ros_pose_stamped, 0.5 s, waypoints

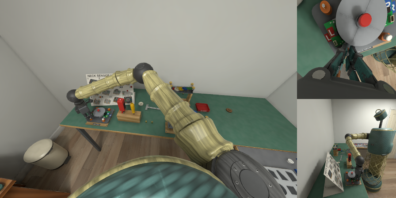R 763 206 59, 0 0 -100, -95 -32 0, 8. Base. Head -24 44. Camera 125 -34 726, 66 -30 -69, -41 -91 0
pose: {position: {x: 0.7628, y: 0.2064, z: 0.0592}, orientation: {x: -0.813, y: 0.583, z: 0.001, w: 0.000}}
gripper: {position: 0.0075}
base: {forward: 0.0000, left: 0.0000, turn_left: 0.000}
head: {pan: -0.426, tilt: 0.766}

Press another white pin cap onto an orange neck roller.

pose: {position: {x: 0.7590, y: 0.2012, z: 0.1050}, orientation: {x: -0.812, y: 0.583, z: 0.003, w: -0.006}}
gripper: {position: 0.0247}
